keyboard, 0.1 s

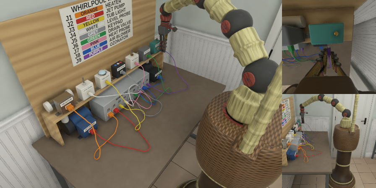R 161 693 1351, 0 100 0, 62 0 78, 13. Base. Camera 1777, 0 64 77, 100 1 0

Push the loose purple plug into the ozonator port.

> a2 x12
